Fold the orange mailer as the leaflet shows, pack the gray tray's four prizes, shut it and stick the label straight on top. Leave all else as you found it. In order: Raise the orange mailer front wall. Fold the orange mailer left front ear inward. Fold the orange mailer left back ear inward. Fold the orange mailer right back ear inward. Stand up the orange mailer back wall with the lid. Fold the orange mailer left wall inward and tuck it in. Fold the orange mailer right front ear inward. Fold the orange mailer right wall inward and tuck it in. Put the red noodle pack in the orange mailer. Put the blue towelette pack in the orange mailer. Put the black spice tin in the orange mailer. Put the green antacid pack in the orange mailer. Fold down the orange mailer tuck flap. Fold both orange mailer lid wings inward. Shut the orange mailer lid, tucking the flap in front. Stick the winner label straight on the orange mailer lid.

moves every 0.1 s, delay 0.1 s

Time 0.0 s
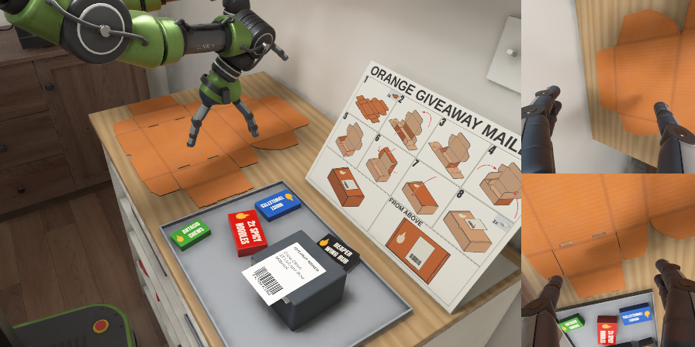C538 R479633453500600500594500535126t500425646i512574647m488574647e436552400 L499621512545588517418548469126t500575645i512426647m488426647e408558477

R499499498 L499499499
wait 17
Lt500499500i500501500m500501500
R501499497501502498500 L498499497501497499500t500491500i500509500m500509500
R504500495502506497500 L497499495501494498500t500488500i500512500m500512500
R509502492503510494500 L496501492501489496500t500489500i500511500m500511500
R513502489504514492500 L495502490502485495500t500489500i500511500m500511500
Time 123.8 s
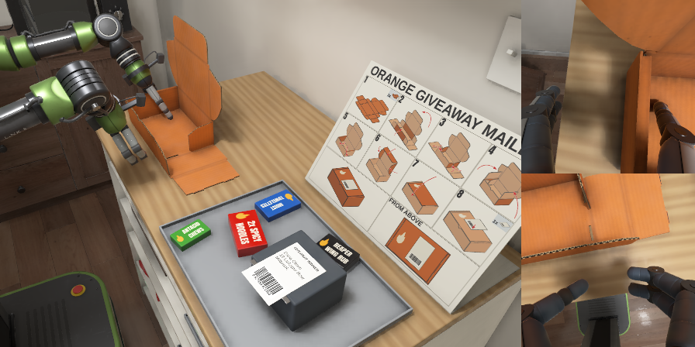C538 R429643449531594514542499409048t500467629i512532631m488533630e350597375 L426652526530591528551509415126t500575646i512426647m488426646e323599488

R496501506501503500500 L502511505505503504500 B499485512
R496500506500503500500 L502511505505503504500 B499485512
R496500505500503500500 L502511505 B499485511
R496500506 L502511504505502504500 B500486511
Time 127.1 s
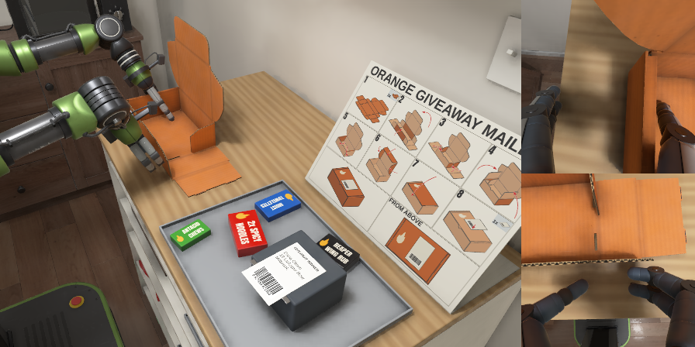C538 R437649451533592522557499418048t500467629i512532631m488533630e364598368 L427653526532591527551508414126t500577645i512426647m488426646e328598479

R508499513499478495500
R504498514497478495500 Lt500478507
R500498516496478495500
R496497520496480495500
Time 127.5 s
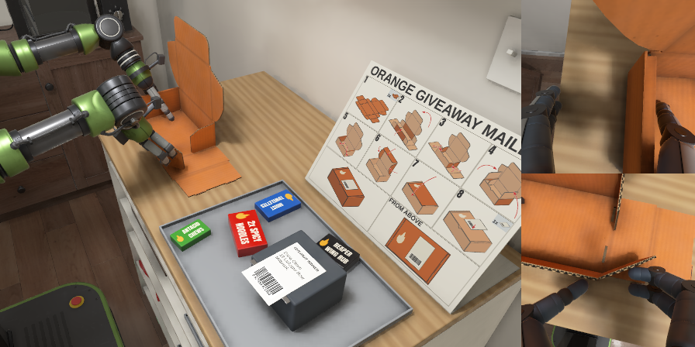C538 R440649455533590530577494436049t500467629i512533631m488533630e369599373 L427653525532591527551508414126t500577645i512426647m488426646e328598479

R492497523497482496500
R488497526498487497500 Lt500478507
R486497527499491498500i500497499 Lt500477507
R485498527499495499500
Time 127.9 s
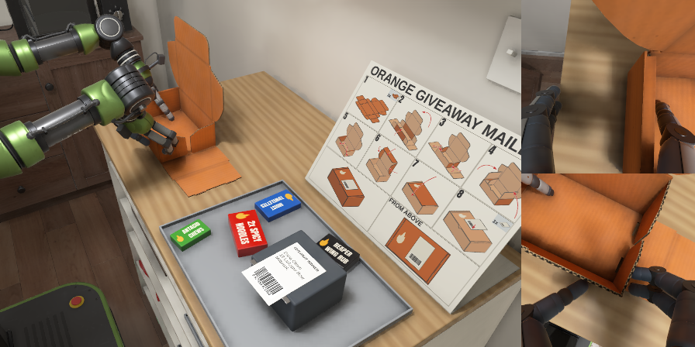C538 R437648464530589534589487456049t500467629i512534631m488533630e375599377 L427653525532591526551507414126t500576645i512426647m488426646e328598479

R485499526499496500500
R487499523m500497500 Lt500477506
R490499517i500501500 Lt500477506
R495497506i500501500m500495499
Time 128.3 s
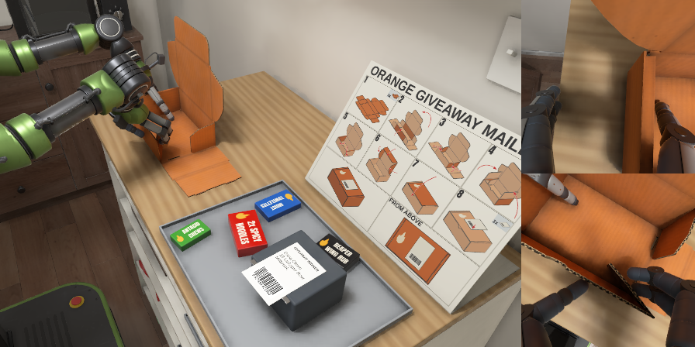C538 R433647471529589535590486460049t500467629i512531630m488535631e377599380 L427653525532591526551507414126t500576645i512426647m488426646e328598479

R500494496500502500500 Lt500476507
R505488487500505501500 L496513503
R508482481500508502500
R509477477499512505500m500498499
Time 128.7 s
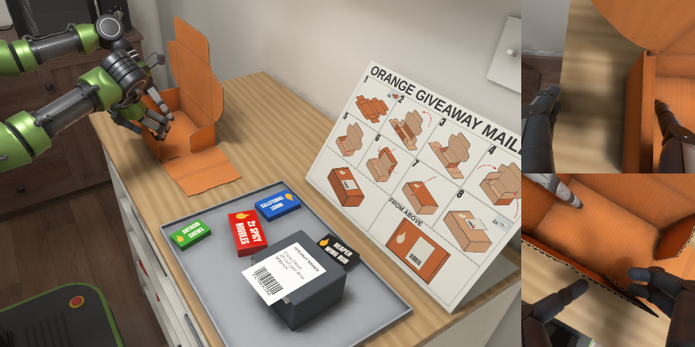C538 R432645471530589534590486458048t500467629i512532630m488532631e377599379 L427653525532591526551507414126t500576645i512426647m488426646e328598479

R510474475498515507500
R517476474496517510500
R526480473495518512500m500500499
R539487472494517514500m500501500 Lt500475508
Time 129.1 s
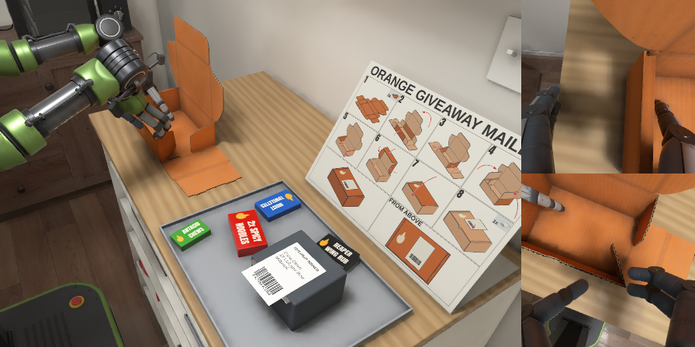C538 R436637462528592528583492444047t500467629i512532630m488530630e375599377 L427653525532591526551507414126t500576645i512426647m488426646e328598479

R548493470494516515500m500502501
R554497469494516515500
R555499468493516516500
R554500469493515515500
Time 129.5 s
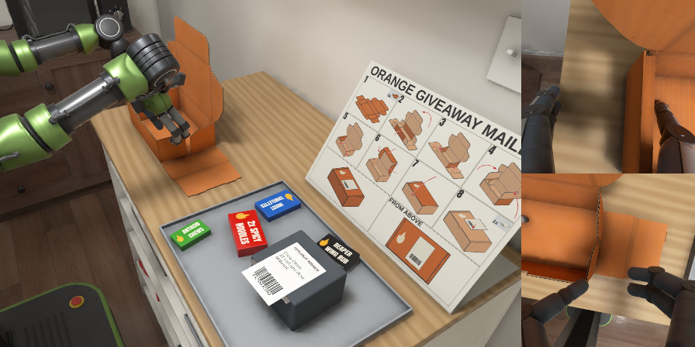C538 R451633451515597518570502429048t500467629i512532630m488532631e384599384 L427653525532591526551507414126t500576645i512426647m488426646e328598479

R551502471493514514500 Lt500475507
R542508476495512512500
R532515482496509509500
R519524489497506505500 L496512504
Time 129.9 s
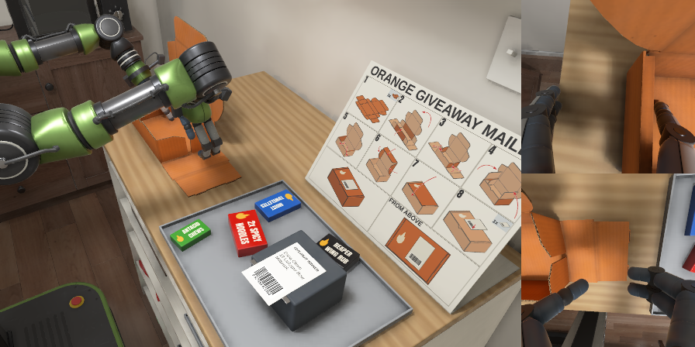C538 R468634441500600510556508418048t500467629i512532630m488532631e400595388 L427653525532591526551507414126t500575646i512426647m488426646e328598479

R509531496 Lt500475507
R502534499499501500500
R499534501
R499528501
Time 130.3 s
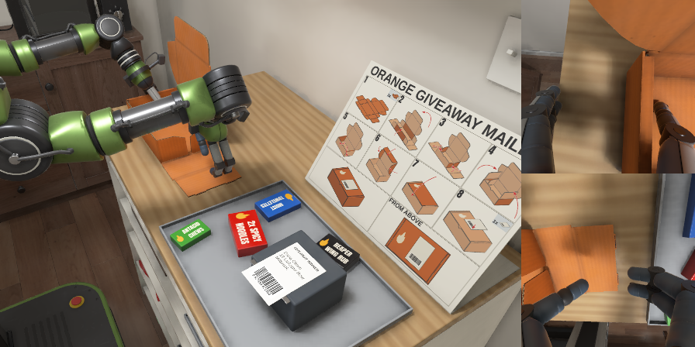C538 R473644437495600507552509415048t500467629i512532630m488532631e404594389 L427653525532591526550507414126t500575646i512426647m488426646e328598479

R499521502
R499512502
hold
R499502501
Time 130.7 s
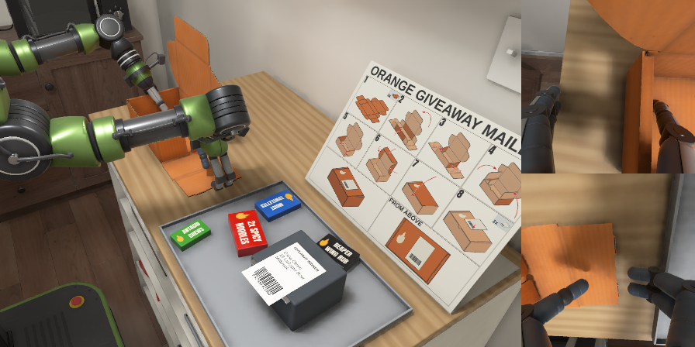C538 R473652437495600507552509415048t500467629i512532630m488532631e404594389 L427653525532591526550507414126t500575646i512426647m488426646e328598479

hold
R500500501
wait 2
Lt500475506
hold
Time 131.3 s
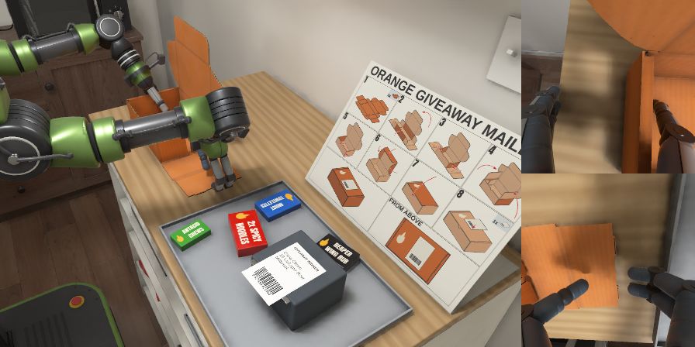C538 R473653437496600507552509415048t500467629i512532630m488532631e404594389 L427653525532591526550507414126t500575645i512426647m488426646e328598479

R500500503
hold
hold
R499500502
Lt500475507
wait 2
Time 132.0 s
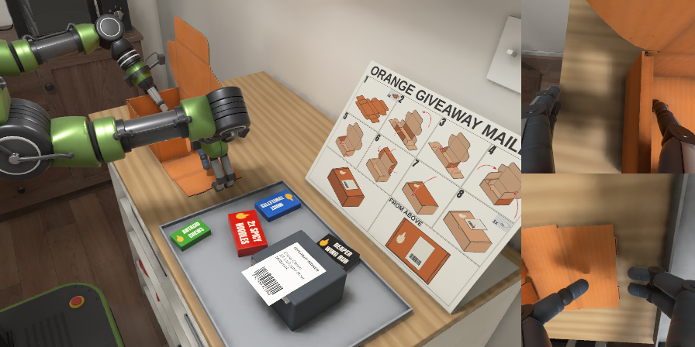C538 R473653438496600507552509415048t500467629i512532630m488532631e404594389 L427653525532591526550507414126t500575645i512426647m488426646e328598479

R499502502
R498505504
R498508505
R497511506 Lt500475508
R498510505
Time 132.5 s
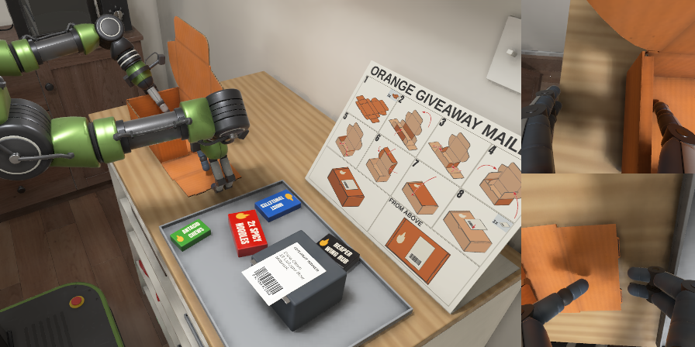C538 R473655439496600507552509415048t500467629i512532630m488532631e404594389 L427653525532591526550507414126t500575645i512426647m488426646e328598479

R497509505
R498505505
R497503506 L496513503
R496501507 Lt500475507
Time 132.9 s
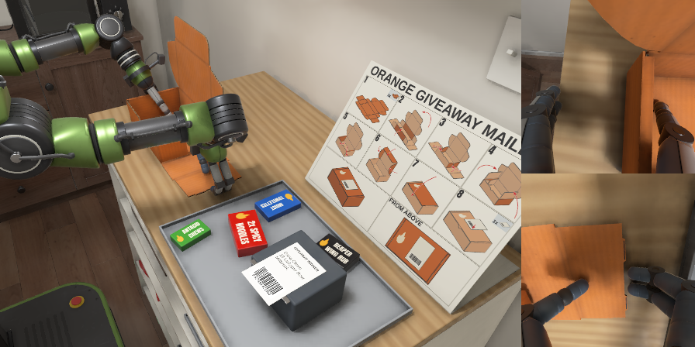C538 R472658440496600507552509415048t500467629i512532630m488532631e404594389 L427653525532591526550507414126t500575646i512426647m488426646e328598479

R495501507
R496501507
R496501506 L496513504
R497501505
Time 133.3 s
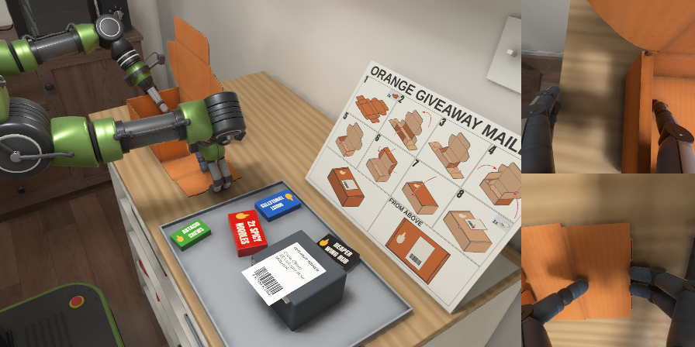C538 R471658442496600507552508415050t500467629i512534630m488534631e404594390 L427653525532591526551507414126t500575646i512426647m488426646e328598479

Lt500476506
Ri500497500m500497500
Ri500496500m500496500
Lt500478506
Ri500496500m500496500
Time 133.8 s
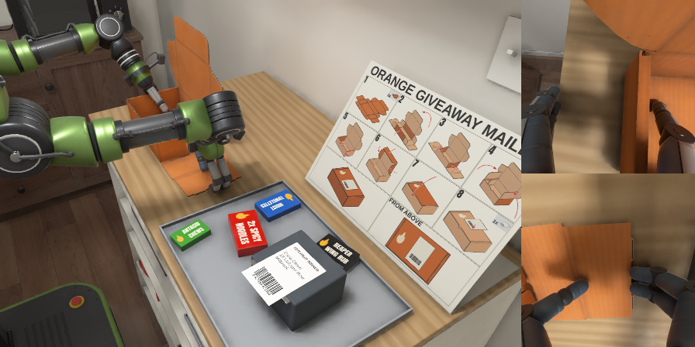C538 R471658442496600507552508415050t500467629i512534631m488534631e403594390 L427652525532591526551507414126t500573646i512426647m488426646e328598479

Ri500496500m500495500 Lt500479505
Ri500495500 Lt500480505
R498501504
R497501505
R497501505501500501500m500495499 Lt500482505
R497501505m500495499
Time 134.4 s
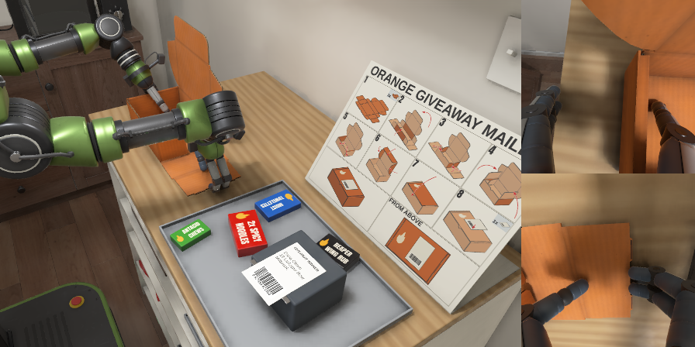C538 R471657443496600507552508415049t500467629i512533631m488533631e403594390 L427652525532591527551507414126t500572646i512426647m488426646e328598479

R497500505503500502500 Lt500483505
R497499505504500503500i500495499 L496513503506499506500t500484505
R498498504506500504500i500494499 Lt500485505
R498497504508500505500 Lt500486505
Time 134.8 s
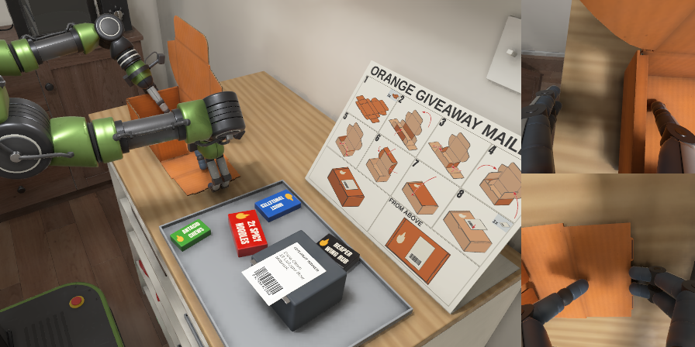C538 R470657443494599510551511415049t500467629i512534631m488533631e404594390 L427652526532591527551508414126t500571647i512426647m488426646e328598479

R499495503509500505500m500494498 Lt500487505
R498494503508500505500m500493498 Lt500487504
R498494504507500504500i500493498 L497513501t500488504
R498494504505500503500i500492498 Lt500489504
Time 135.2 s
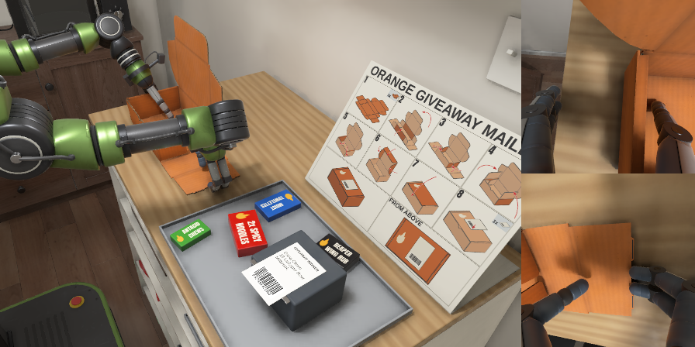C538 R470656443489598518550521416050t500467629i512534632m488534631e405594389 L427652526531591527551508414126t500572647i512426647m488426646e328598479

R498494505m500492497
R497493505502499502500i500491497m500491497 Lt500491503
R497492506 L497513501
R497492506 Lt500492502
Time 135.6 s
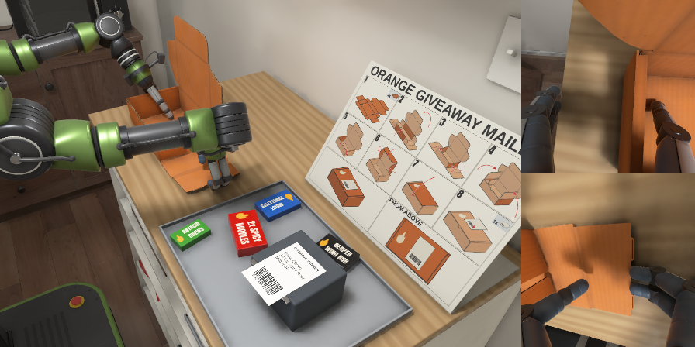C538 R470654443487597523550526417050t500467629i512534631m488534631e405594389 L427652526531591527551508414126t500571648i512426647m488426646e328598479

R496491508i500491497m500491497 Lt500493502
R495489509 Lt500494502
R494486511i500491498m500491498 Lt500495502
R492484514500500500500m500491498 L497513501t500496501
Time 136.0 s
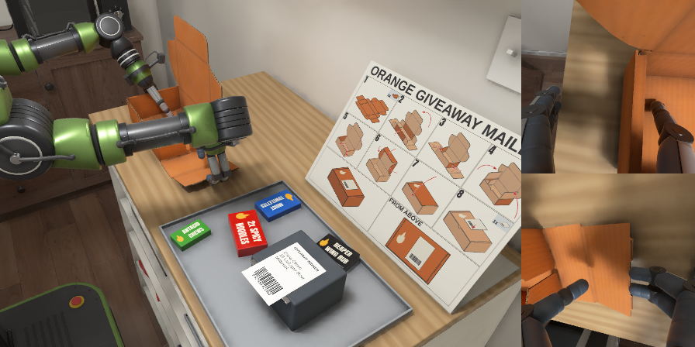C538 R469650444486596523550527417049t500467629i512533630m488533630e405594389 L427652526531591527551508414126t500571647i512426647m488426646e328598479

R491484515i500491499 Lt500496501
R492486514m500491499 Lt500497501
R497491506503499502500
R503496497505499504500 Lt500497501
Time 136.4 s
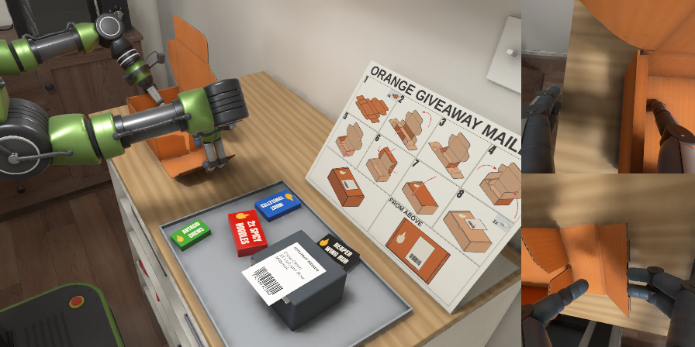C538 R468644447487597522549526417045t500467629i512529629m488529629e404594389 L427652526531591528551509415126t500572646i512426647m488426646e329598479

R509503487507500504500i500498501m500498501
R513508480506500504500i500504502m500504502 Lt500496502
R512515480i500507502m500507502
R509521484
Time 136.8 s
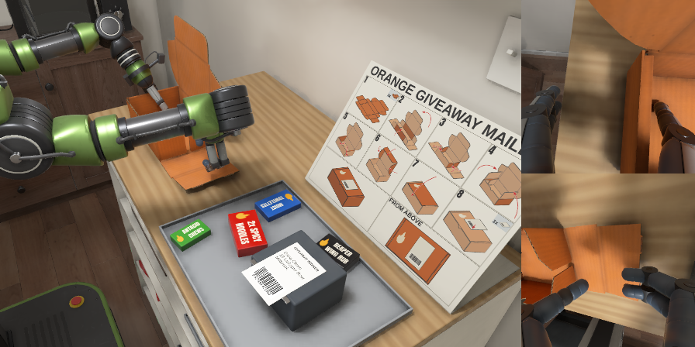C538 R469644445483594528549533419041t500467629i512525629m488525629e406594388 L426652527531591527551508415126t500575645i512426647m488426646e328598479

R505525491500500500500m500504500
R502524497i500502500m500502500
R499519502
R496513506
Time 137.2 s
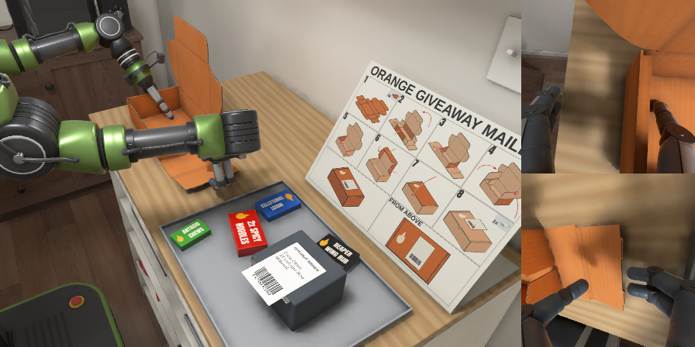C538 R472651441482594530548535420047t500467629i512531631m488531630e408593387 L426652527531591528551509415126t500574646i512426647m488426646e328598479

R493507511 Lt500497501
R490504516
R489501519
R487500520
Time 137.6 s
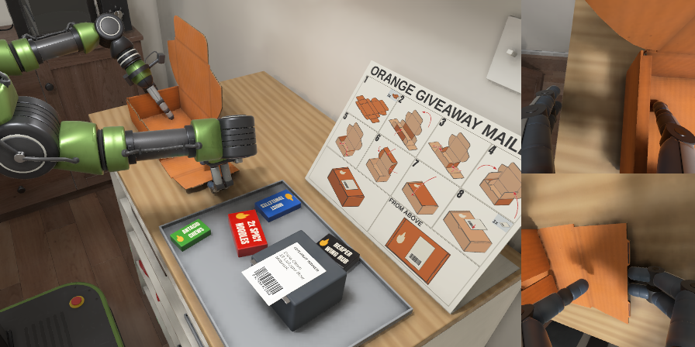C538 R470655444482594529548534420048t500467629i512532631m488532630e408593388 L427652527531591528551509415126t500574646i512426647m488426646e328598479

R488498520500501499500
R488495518501501498500
R490491516502501497500
R491488514502501497500
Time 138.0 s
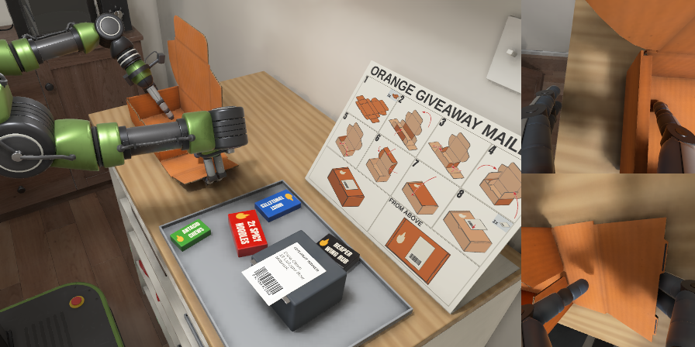C538 R466654451483594529548534419048t500467629i512532631m488532630e404594389 L427652527531591528551509415126t500575646i512426647m488426646e328598479

R492484513502501495500 Lt500498501
R493481511502500494500t500498504i500502504m500503504
R492481510502499493500t500489514i500511516m500512516
R492483509501499493500t500491513i500511516m500511516
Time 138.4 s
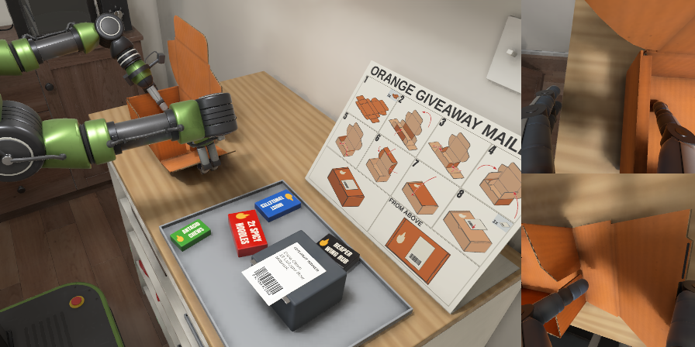C538 R463649455489594531549533419051t500466630i512535632m488534632e400595389 L427652527531591528551509415126t500574646i512426647m488426646e329598479

R492485508500498493500t500494509i500507512m500508512
R492487506499498494500t500498504i500502506m500502506
R493487506499497494500i500499503m500499503
R493488506499497493500t500499501i500497501m500497501
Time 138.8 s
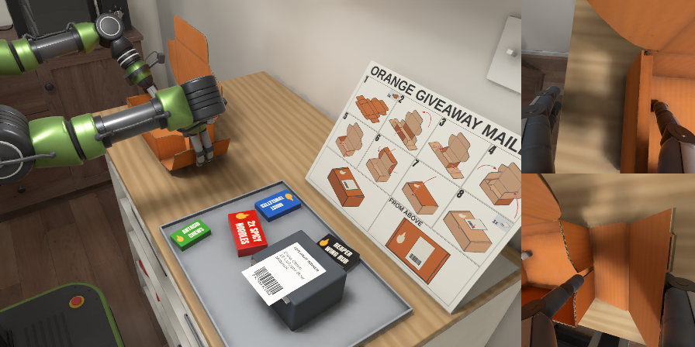C538 R460644458496595532554529421073t500457643i512547648m488547648e395597388 L426652527531591528551509415126t500575645i512426647m488426646e328598479

R493489506499497493500i500496499
R493490506499498494500m500496499
R494491505499498495500i500495498m500496498
R495494503i500494497m500497497
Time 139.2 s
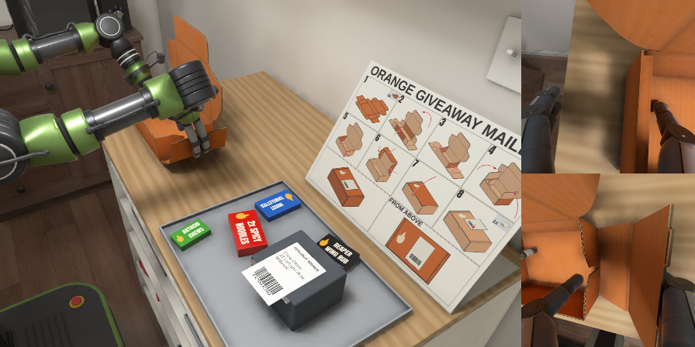C538 R458639460502595530558523422073t500456644i512547649m488545649e392597388 L426652527531591528551509415126t500575645i512426647m488426646e328598479

R497496502500499498500i500494497m500498497 Lt500498501
Ri500495497
hold
Rm500501500
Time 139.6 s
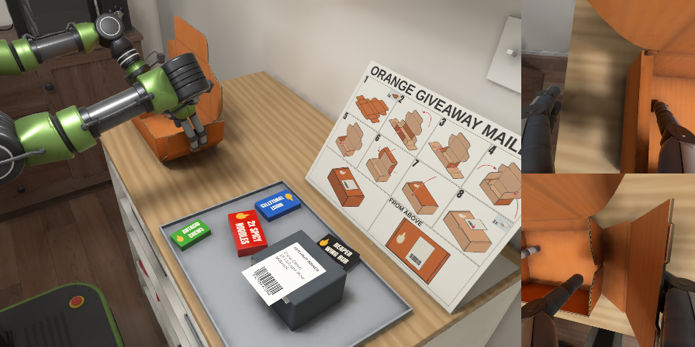C538 R457638461505595530560521423069t500456644i512543645m488542646e391597387 L426652527531591528551509415126t500575645i512426647m488426646e328598479

Ri500497499m500501500
hold
hold
R501500499i500498500
R501500498
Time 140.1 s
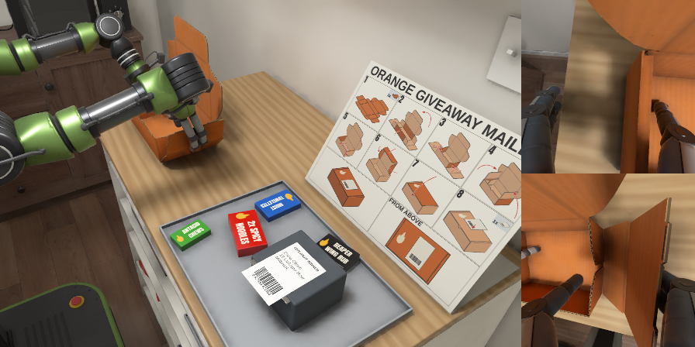C538 R457638461505595530560521423069t500456644i512542645m488542646e391597387 L426652527531591528551509415126t500575645i512426647m488426646e328598479

hold
Ri500499500
R501500499
Lt500498502
